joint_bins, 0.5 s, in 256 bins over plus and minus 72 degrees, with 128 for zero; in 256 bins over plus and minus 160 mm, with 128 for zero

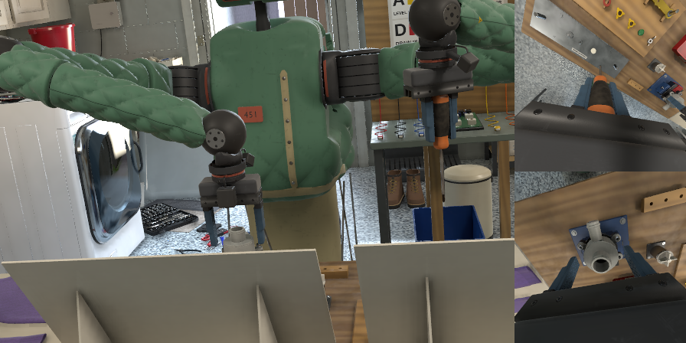R joints 112 29 -114 117 -79 70 84, 643 -12 112, 0 0 -100, 4 100 0, 82. L joints 99 69 -79 120 102 -105 70, 625 380 281, 0 0 -100, 30 -95 0, 29. Torso joints 630. Camera 1869 260 584, -95 -17 -27, -14 98 -12

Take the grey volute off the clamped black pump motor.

128 127 127 128 127 128 129 98 128 128 128 128 128 128 128 0 128
